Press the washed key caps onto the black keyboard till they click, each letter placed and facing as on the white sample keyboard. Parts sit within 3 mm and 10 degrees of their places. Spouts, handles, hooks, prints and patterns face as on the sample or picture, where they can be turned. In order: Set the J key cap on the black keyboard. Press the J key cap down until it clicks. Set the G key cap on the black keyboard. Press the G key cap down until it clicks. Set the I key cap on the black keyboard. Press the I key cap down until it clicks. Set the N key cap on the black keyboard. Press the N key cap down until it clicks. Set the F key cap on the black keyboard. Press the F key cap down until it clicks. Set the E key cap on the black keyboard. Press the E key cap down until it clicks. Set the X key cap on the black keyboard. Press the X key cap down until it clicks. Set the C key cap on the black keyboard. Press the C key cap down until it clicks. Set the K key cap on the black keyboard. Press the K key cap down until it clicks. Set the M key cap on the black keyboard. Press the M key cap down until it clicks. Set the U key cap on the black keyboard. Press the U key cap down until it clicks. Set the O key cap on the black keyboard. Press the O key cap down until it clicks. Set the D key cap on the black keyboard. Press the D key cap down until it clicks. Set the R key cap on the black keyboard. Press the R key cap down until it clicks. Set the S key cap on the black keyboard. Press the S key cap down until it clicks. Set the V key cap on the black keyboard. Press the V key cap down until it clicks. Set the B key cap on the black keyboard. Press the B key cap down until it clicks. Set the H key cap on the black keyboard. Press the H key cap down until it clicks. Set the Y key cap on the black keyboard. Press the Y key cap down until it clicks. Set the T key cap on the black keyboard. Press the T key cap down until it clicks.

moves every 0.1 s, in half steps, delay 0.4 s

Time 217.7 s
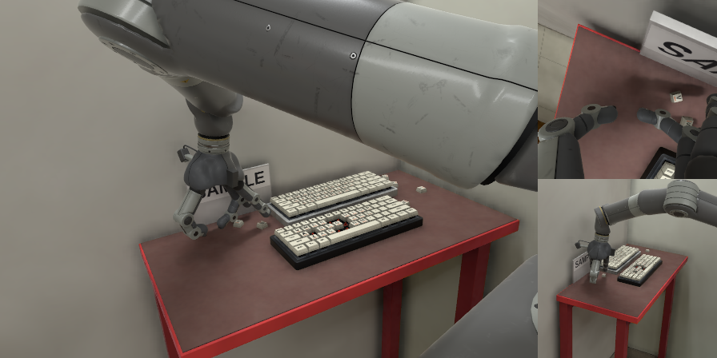C523 R462605435485599502570509571029t500473658i530624657m500525660r470625657e477500341

R493502495
R490500490
R486500487
R482500485
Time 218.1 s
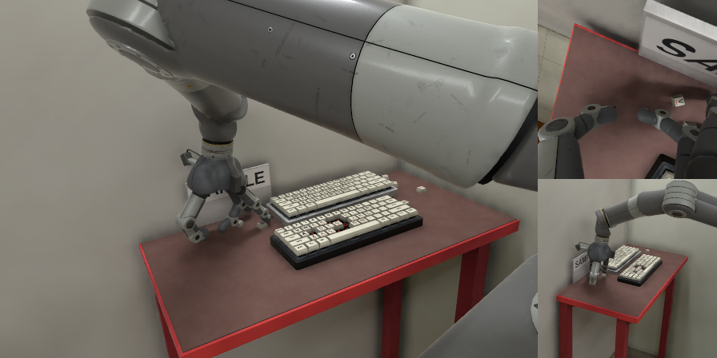C523 R462608435483599502569511571029t500473658i530624657m500525660r470625657e478501343

R482500485
R486500485
R488500488
R491500492
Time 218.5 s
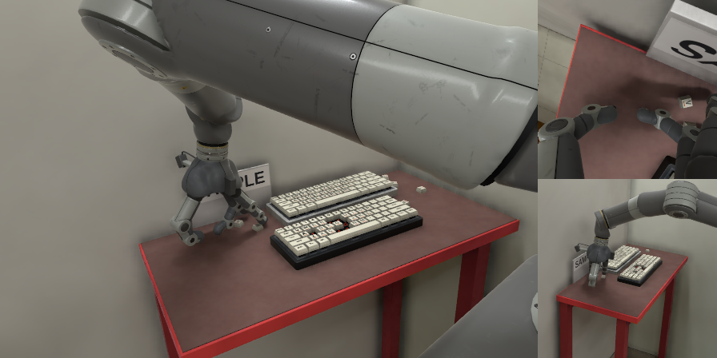C523 R460608433483599502569511571029t500473658i530624657m500525660r470625657e477500341

R494500497
hold
hold
hold
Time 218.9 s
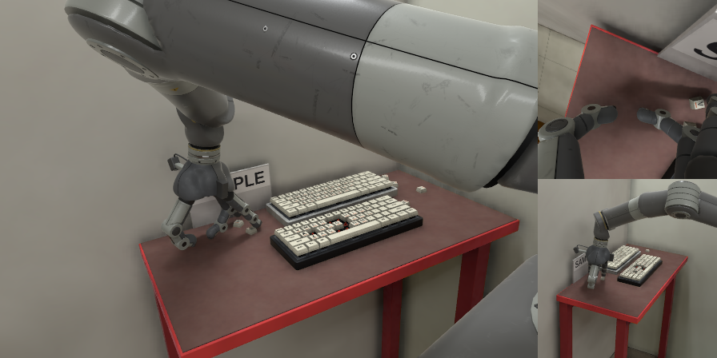C523 R457608430483599502569511571029t500473658i530624657m500525660r470625657e476500339

R500490500e497500493
R500480498
R502474498500498500500
R507470497500492500500
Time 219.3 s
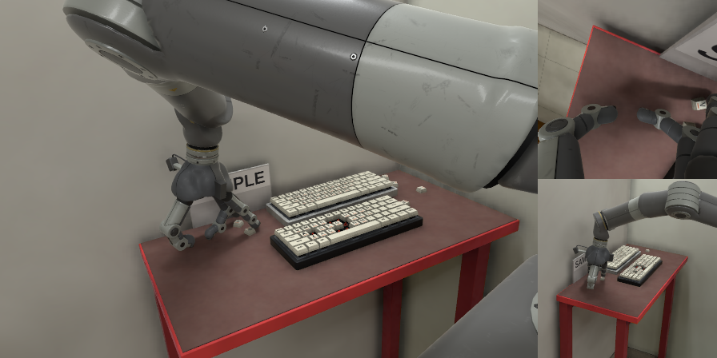C523 R456608430483599502569511571029t500473658i530624657m500525660r470625657e476500338

R519468487500472498500
R533470476501450496500
R542482469501438496500
R545494467501434496500e522460502
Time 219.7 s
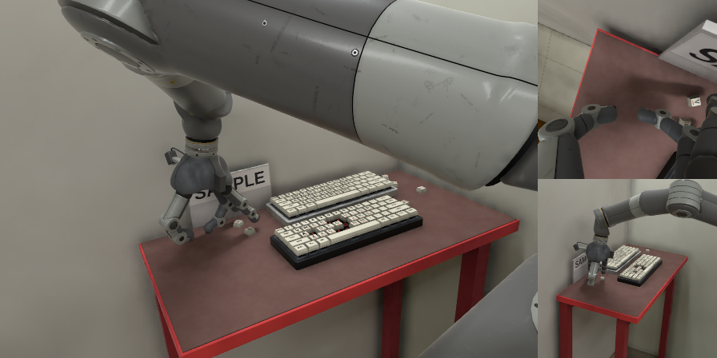C523 R456603429483598502568511572029t500473658i530624657m500525660r470625657e476499337

R545498467501432494500e520466500
R545498467503432494500e524462500
R545500466503434496500e525462498
R547500466503434496500e525462498
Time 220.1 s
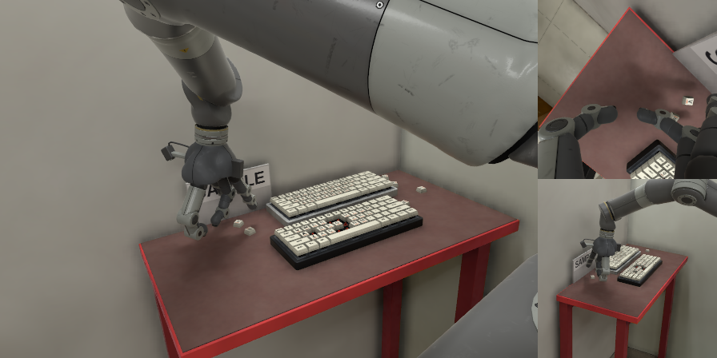C523 R464598424485599497536508593029t500473658i530624657m500525660r470625657e480489337

R545500467503432496500e527462497
R542500469503432496500e527464497
R538500479503432496500e526470501
R530500491504432499500e525476509
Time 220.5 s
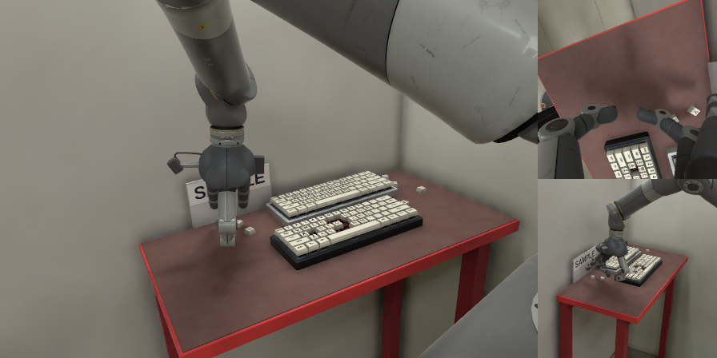C523 R474599416491599493485505599029t500473658i530624657m500525660r470625657e485480336

R519500509504432499500
R509498526504432499500
R500500543504432501500
R495500552504432501500
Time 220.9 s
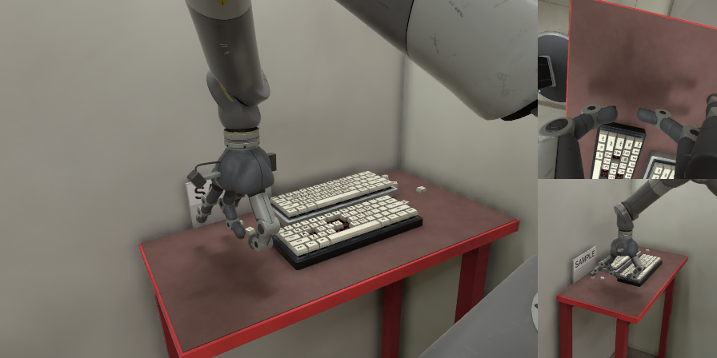C523 R483598411496600493437503578029t500473658i530624657m500525660r470625657e492472336

R492500555504434503500e515514541
R492500555504434503500e515516541
R492500555504434503500e520516544
R492500557503434505500e524516545
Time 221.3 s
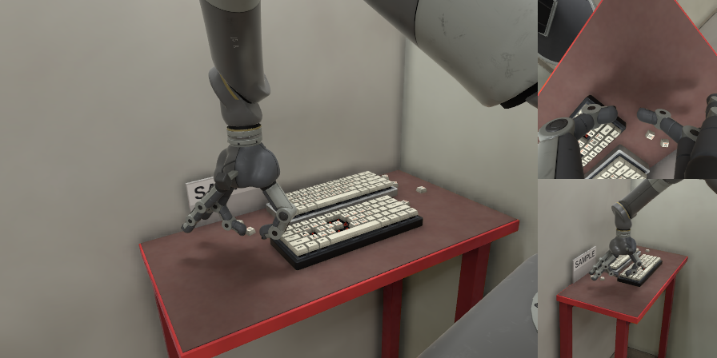C523 R485598418499600495406501535029t500473658i530624657m500525660r470625657e497470342

R494500556503434505500e524518545
R492504555503434505500e524520547
R493512550501440506500e522526547
R494524542501452504500
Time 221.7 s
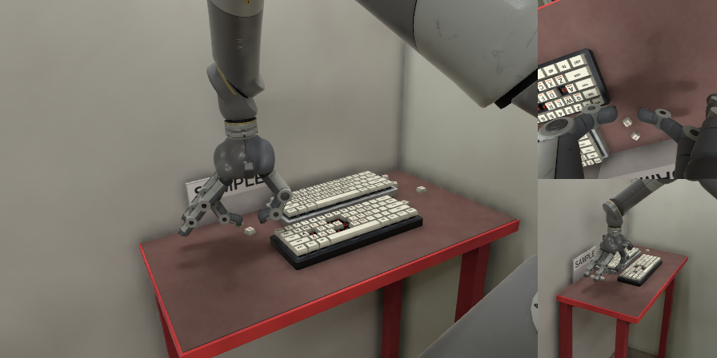C523 R483598430499600497401499484029t500473658i530624657m500525660r470625657e501473351

R497532528502470502500
R498534512502486502500
R499524504
hold
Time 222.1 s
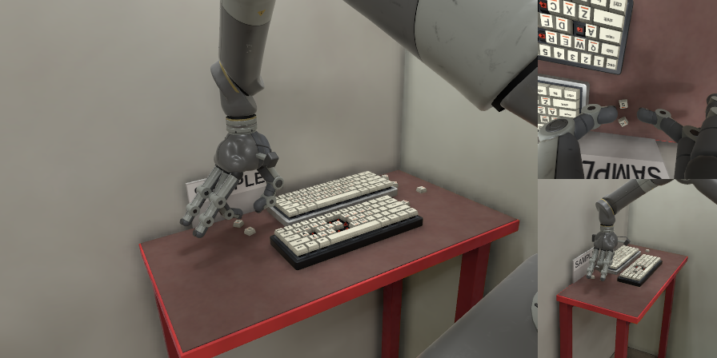C523 R481600442497600497420496440029t500473658i530624657m500525660r470625657e506478362

R500502498500500500500
hold
R500500500
hold
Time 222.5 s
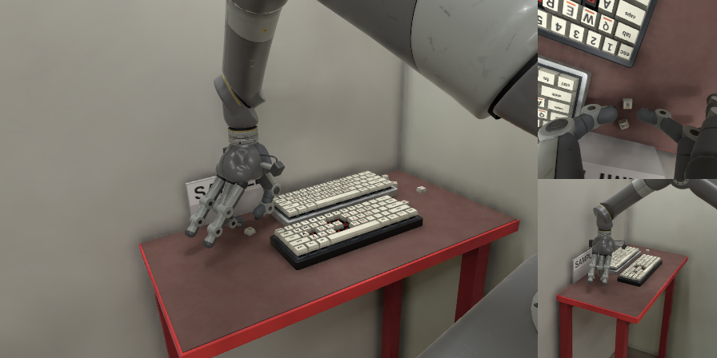C523 R481606444497600497426496432029t500473658i530624657m500525660r470625657e507483367

hold
hold
R498516500t500508500m500492500
R496528499500498500500t500512500m500488500
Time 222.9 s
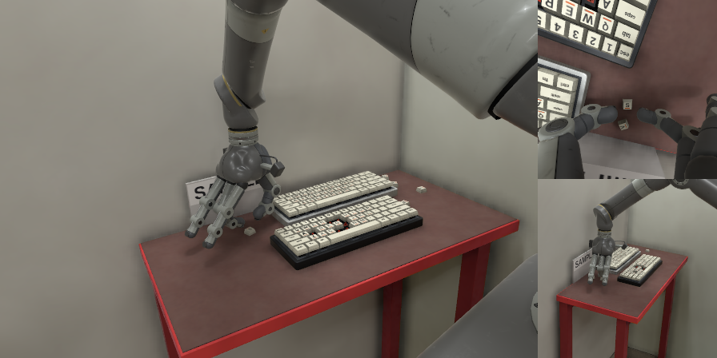C523 R481606444497600497427496432029t500473658i530624657m500525660r470625657e507484367

R496526499t500504500m500496500
R498514500t500501499i500497503m500498498r500497503
Rt500499500i500501500m500496500r500501500
Rt500502500
Rt500504500r500501499
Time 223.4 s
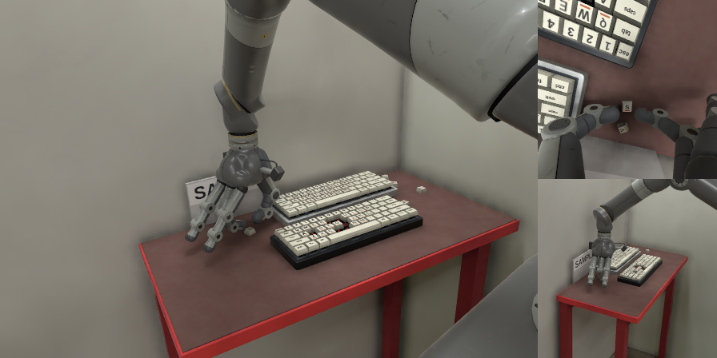C523 R480610444497600497427496432018t500478658i530624657m500519660r470625657e506485368

Rt500505500
Rt500502499i500499500m500497498r500499500
Ri500497502r500497502
Ri500496503r500496503
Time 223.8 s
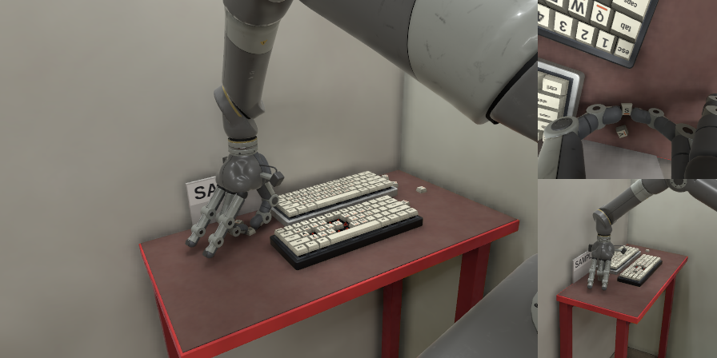C523 R480611444497600497427496432011t500480658i530624657m500514660r470624658e506486368

Ri500498501r500499501
Ri500501499r500501499
hold
R500498500
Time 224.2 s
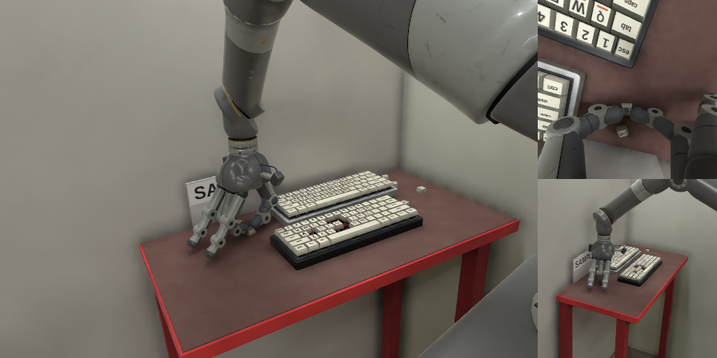C523 R480611444497600497427496432009t500481658i530620661m500514660r470619662e506486368

R500492500
R500484500
R502470498500502500500i500504497r500503497
R507456497500508500500
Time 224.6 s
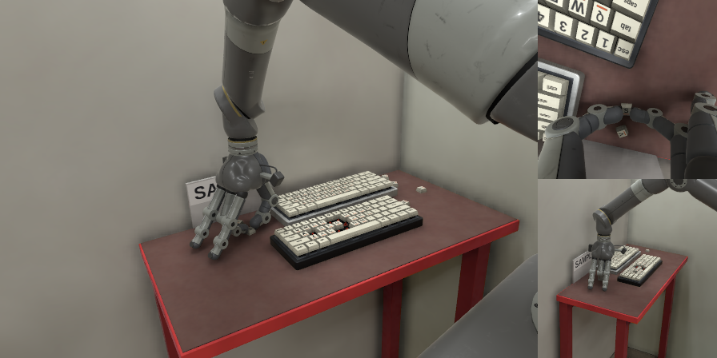C523 R480611444497600497427496432010t500481658i530613667m500514660r470615666e506486368

R516450491500524500500
R525454486500542500500e500462467
R536470480500556500500e496468469
R540488479498564500500e495476473
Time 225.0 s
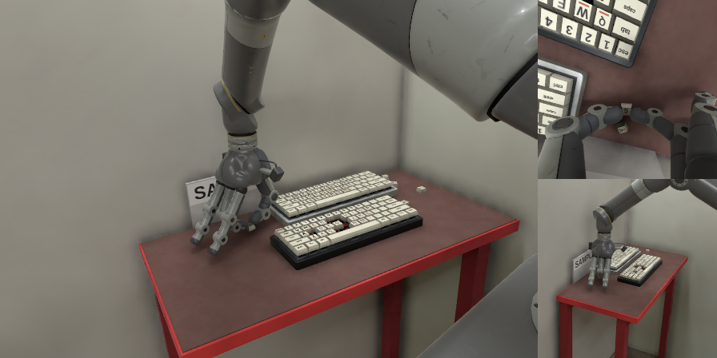C523 R480608444497600497427496432009t500481658i530613667m500514660r470613667e507484367

R538498481498568500500
R532500483498568500500
R527500487500568500500
R525500488500568500500
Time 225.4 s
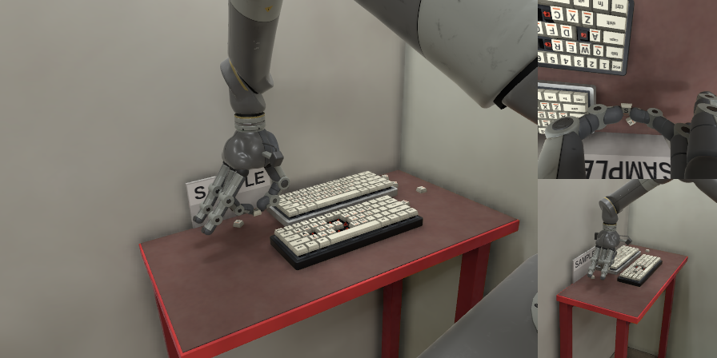C523 R486599441496600499410495456010t500481658i530616665m500514660r470611668e507476361

R521500487500568500500e476502475
R518500489500570500500
R518502489500570500500
R520500491500568498500
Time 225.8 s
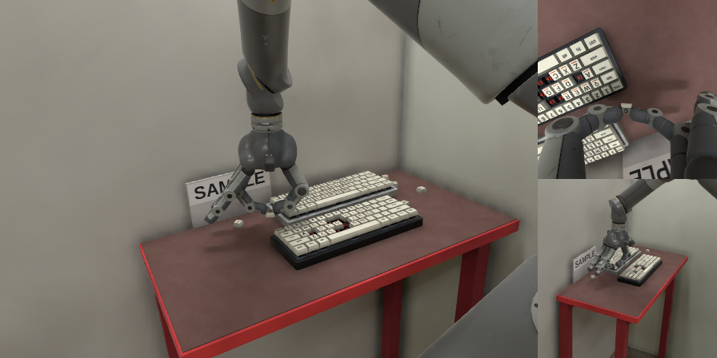C523 R493598437495600500400495508010t500481658i530616665m500514660r470611668e506473356

R518500491500568500500
R518500489500568500500e469512478
R520500489500570500500e467516478
R518500489500570500500e469518478
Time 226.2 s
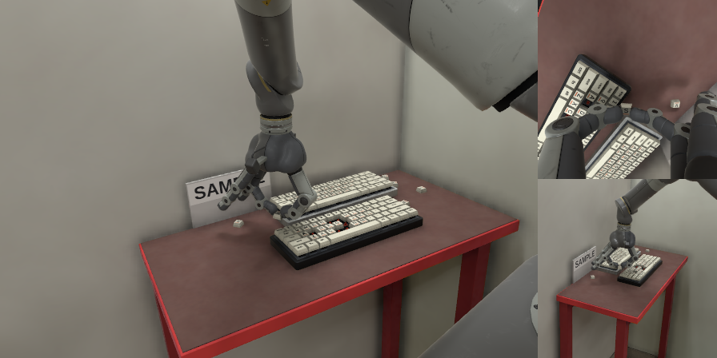C523 R497598435495600503419494558010t500481658i530616665m500514660r470611668e501473351

R518500491500568500500
R518500491500568498500
R518500491500568498500
R518500489500568500500
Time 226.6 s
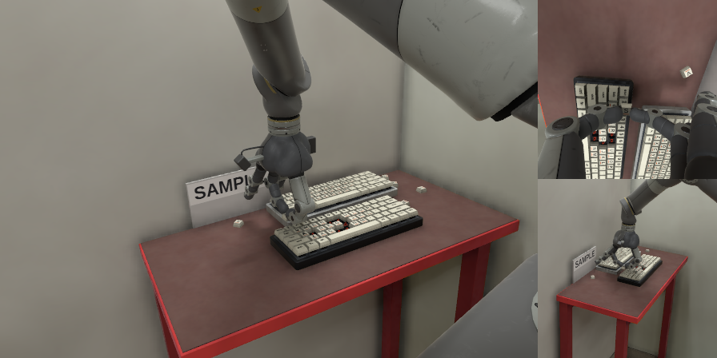C523 R502598433498600505460494591009t500481658i530616665m500514660r470611668e495476347

R518500489502570500500e469530482
R518500491502570498500e467536482
R518502491500568498500e472536487
R518502489500566500500e477534492
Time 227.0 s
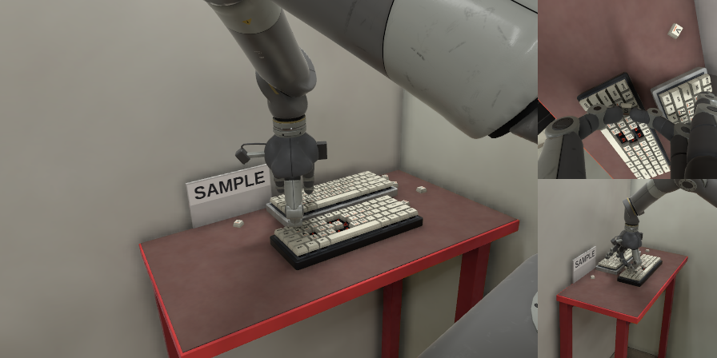C523 R506598431501600506512494599009t500481658i530616665m500514660r470611668e488480343

R516504491500562500500e479532492
R514508492500554500500e482532497
R511514496500538500500
R507516497500524500500
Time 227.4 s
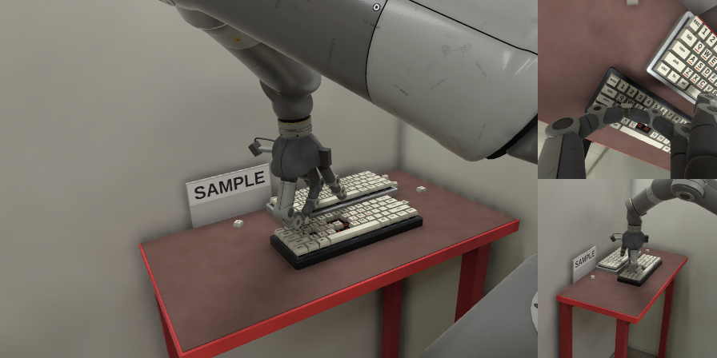C523 R510598429505600505561493579009t500481658i530616665m500514660r470611668e482487339

R505512497500512500500
R502508498
hold
R500500500500500500500
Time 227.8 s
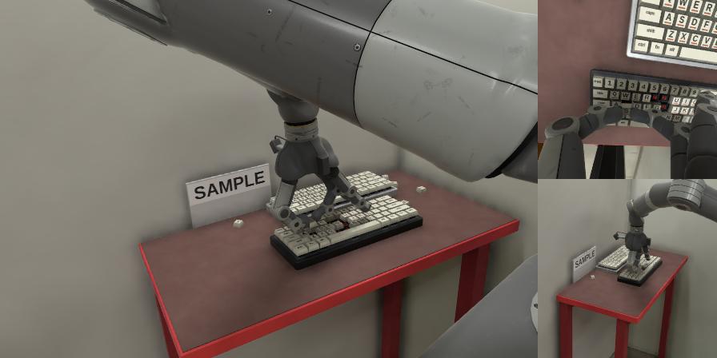C523 R513600427506600503587493549009t500481658i530616665m500514660r470611668e478494338

hold
hold
R500504502500498498500
R502508502
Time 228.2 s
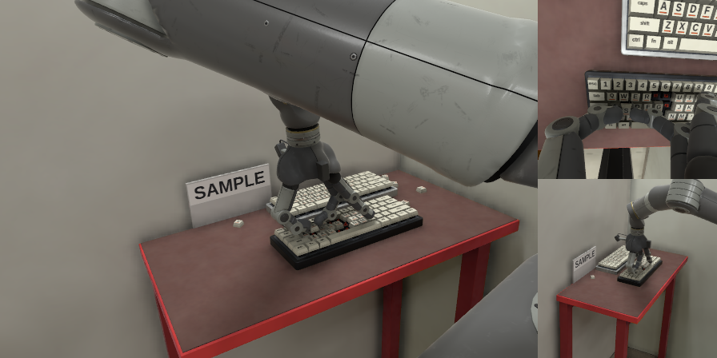C523 R513602427506600503590493543009t500481658i530616665m500514660r470611668e478496339

R500508500500498498500
R500504500
hold
hold
R500502500t500501499i500501500m500499499r500503498
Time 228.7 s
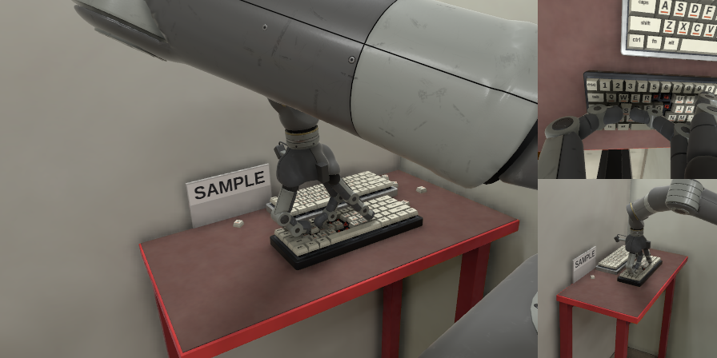C523 R514603427507600503589492544009t500481658i530616665m500514660r470611668e477497339

Rt500501500i500501500m500499500r500501500
Rt500498500m500502500
Rt500497500m500503500
Rt500495500i500499501m500505500r500498501
R500498500t500491500i500502499m500509500r500503498
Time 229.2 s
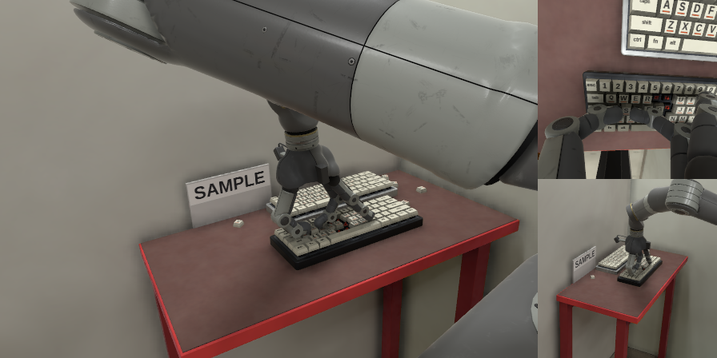C523 R513604427508600503589492545010t500481658i530615665m500514660r470611668e477497339

R502496500503500496500t500490501i500505496m500509500r500509493
R502492500505500493500t500494500i500506495r500511491
R500492500503500492500t500499500i500505495m500503500r500510492
R502494500503500494500i500505496
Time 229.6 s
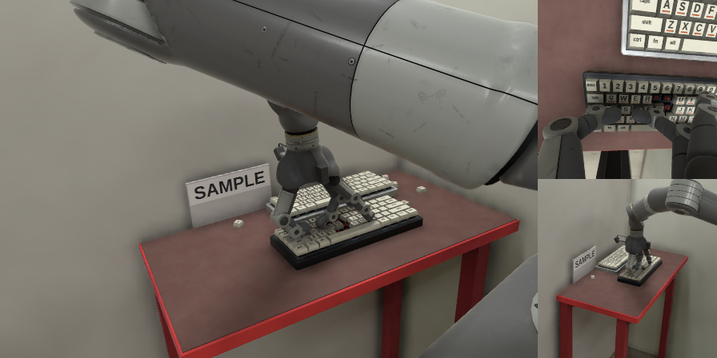C523 R514604427508600503589492545016t500478658i530616665m500517660r470610669e477497339

R502498500503500496500i500504496r500504497
R500500500t500501500
Ri500505496
Rr500501499
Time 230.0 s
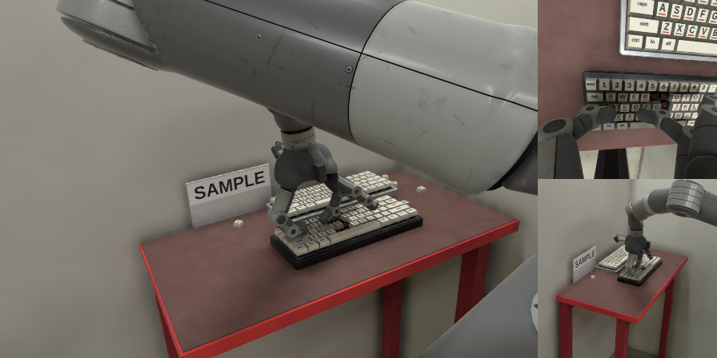C523 R514602427512599506589487544030t500472658i530620661m500525660r470622659e476498336

R504500501
R515500507i500501499
R526500513r500502498
R524502513
